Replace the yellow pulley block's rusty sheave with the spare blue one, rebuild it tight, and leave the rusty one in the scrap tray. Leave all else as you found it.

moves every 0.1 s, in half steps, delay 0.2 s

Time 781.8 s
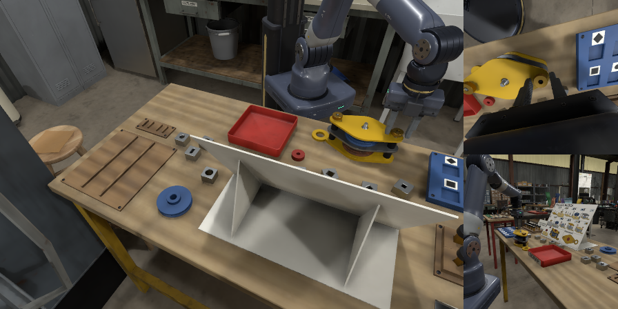C545 R600630390500600500586500449036e579542467

R497498501498620499500
R499500502499610497500
R499500502501572498500
R500500500500528500500
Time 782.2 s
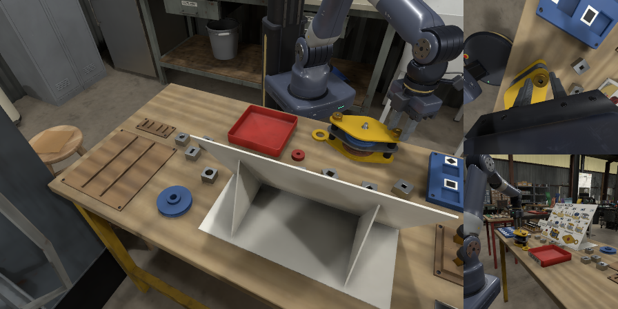C545 R600630390500600500514500401036e579541467

hold
R499498502
hold
hold
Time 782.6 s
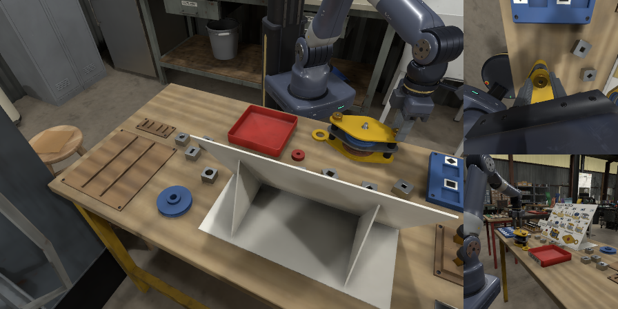C545 R600630390500600500481500402036e579542467

R499500502500450500464
R499498502500400500500
R500498500502378501500
R500498500501378503500
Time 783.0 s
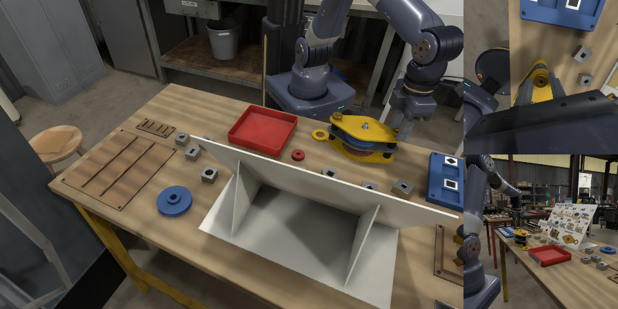C545 R600630390500600500506500400030e579541467

R500498500500378500500
R500498500500380500500
R500498500502378501500
R500498500502378501500
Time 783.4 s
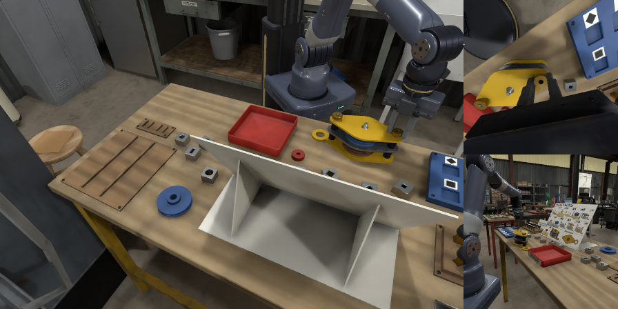C545 R600630390500600500588500452026e579541467

R500498500499380502500
R500498500499378502500
R500498500499380502500
R500498500499380502500
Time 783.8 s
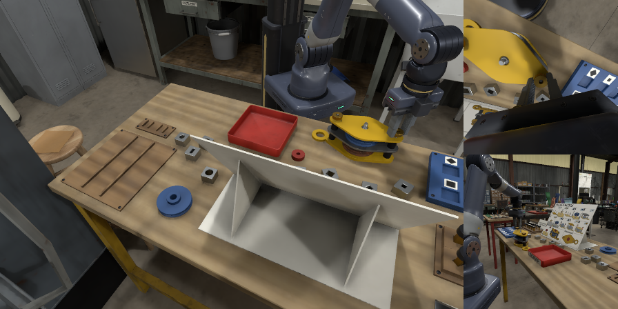C545 R600630390500600500596500529026e579541467

R500498500501378503500
R500498500499378502500
R499496502499378502500
R499496502499380502500
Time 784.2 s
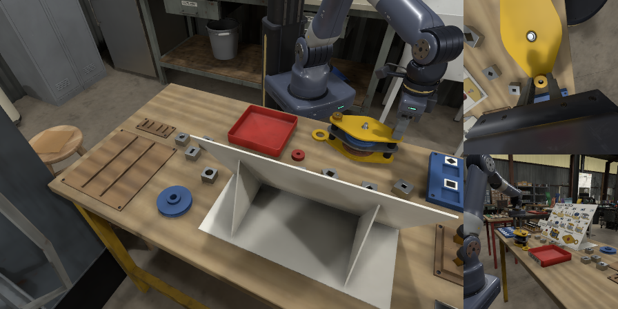C545 R600630390500600501537499593026e579542467

R499496502499380502500
R499496502499380502500
R499496502499380502500
R499494502499378502500
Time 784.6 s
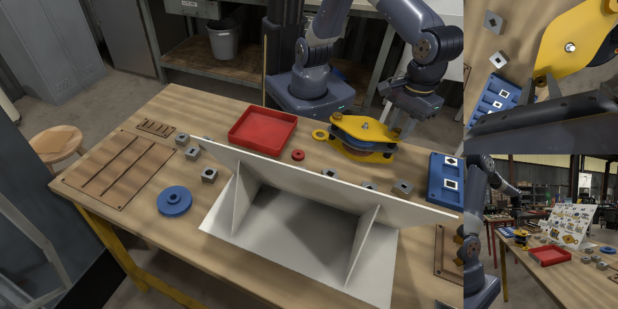C545 R600630390500600500451500587026e579541467

R499494502500378500500
R499498502502386501500
R498500499500428500500
R500498500500474500500
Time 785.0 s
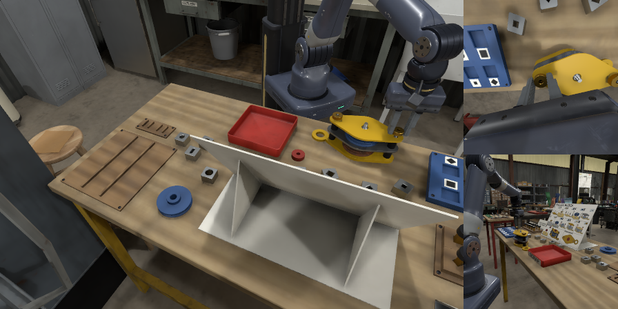C545 R600629390500600500401500516026e579541467

R499498502
hold
R499496502
R496478502500508500500
R490460501500522500500
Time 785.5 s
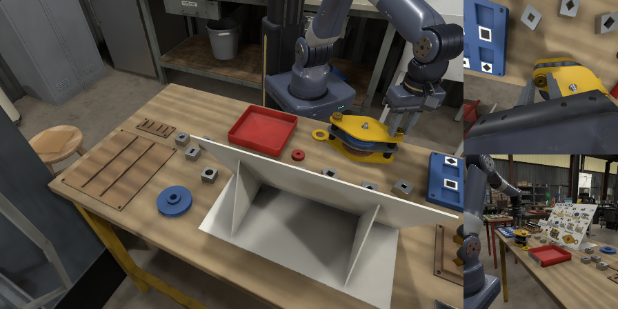C545 R600629390500600500400500495026e579541467

R464456500500554500500
R436462499500588500500
R415478499498606499500
R406496498498608499500
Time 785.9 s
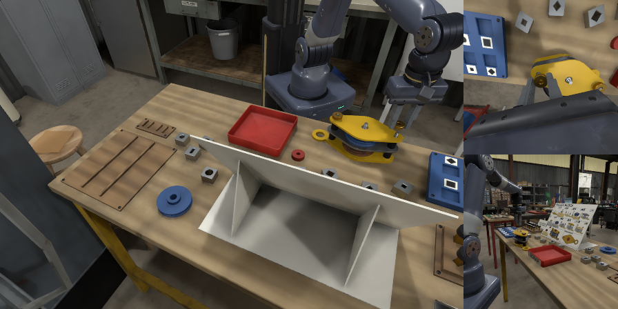C545 R597623390500600500401500515026e577540469

R402508496500612500500
R407516496500610500500
R410530499500610500500
R413540498500612500500
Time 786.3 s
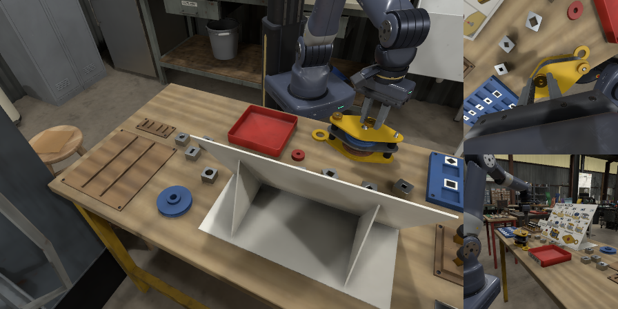C545 R578621389500600500443500582026e571539471

R425556498500612500500
R441570499500610500500
R458580499499608502500
R474582500499600502500
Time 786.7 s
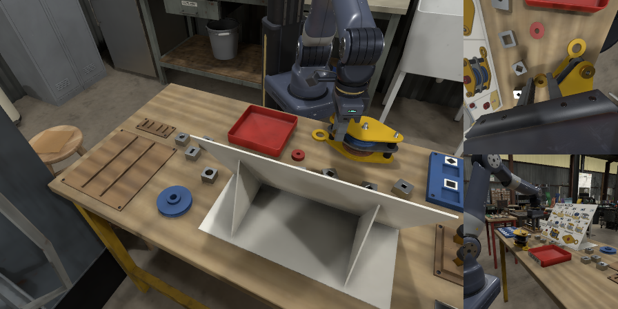C545 R559630389501600500522500598026e566540468

R488568500500572500500
R496550499498542499500
R499534502498518499500
R501524503
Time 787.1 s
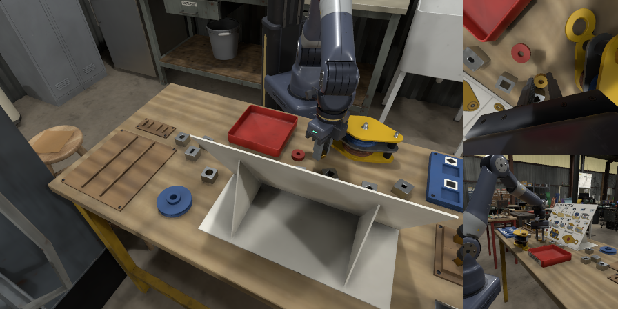C545 R553647389500600500580500560026e563544460

R502512501
hold
hold
R500502500500500500517
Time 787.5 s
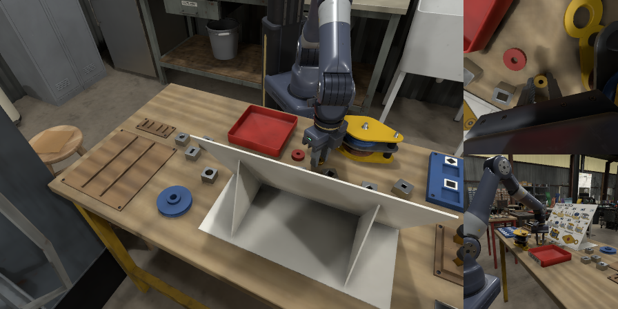C545 R553652389500600500584500554026e562546458

hold
hold
hold
R501488503500504500500
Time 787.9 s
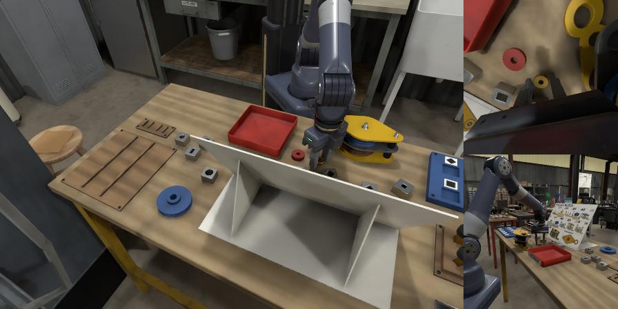C545 R553653388500600500585500553040e562546458

R501470503500512500500
R501456503500538500500
R501450506500576500500
R505446510498604499500
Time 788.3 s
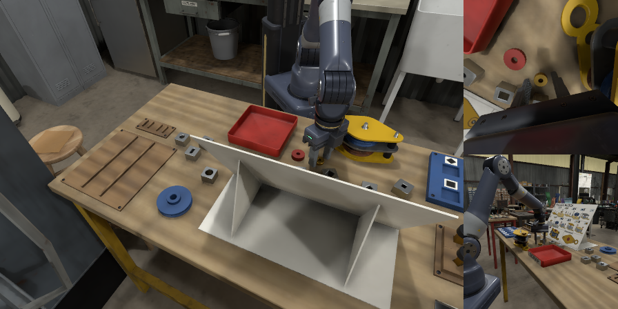C545 R553650389500600500587500550043e562545459

R509446515498614499500
R513448520500616500500
R514450523500618500500
R516454527498618499500
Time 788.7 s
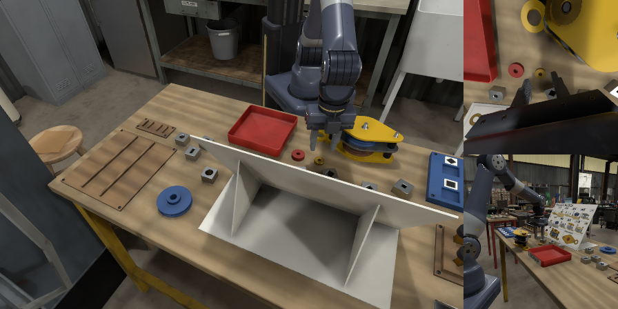C545 R554639391500600500599500484043e564541466

R516456530499616497500
R518458531499616497500
R519460534500618500500
R522460536500618500500
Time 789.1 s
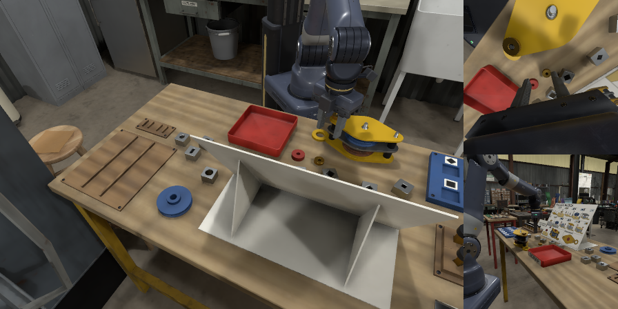C545 R558629396500600500551500414043e565538474

R522462536498616499500
R523466539499618497500
R523472541499618497500
R522486536500612500500
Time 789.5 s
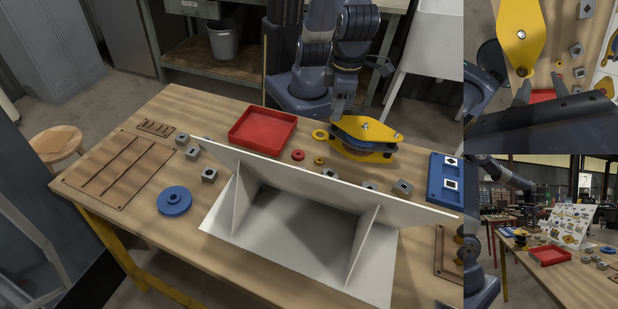C545 R563619404500600499457499410043e568534486

R517508528500606500500
R511526519501582498500
R505534508501540498500
R501528503500512500500
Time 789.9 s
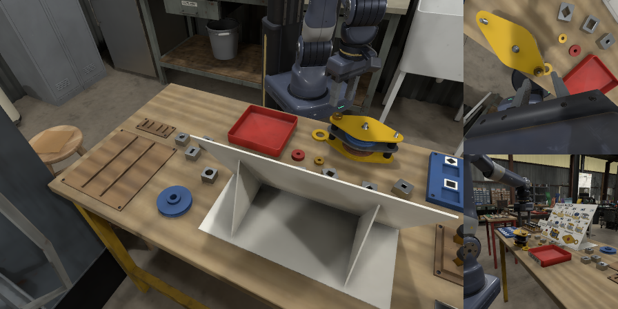C545 R567618411500600500405500469043e568533492

R500514500
hold
hold
hold
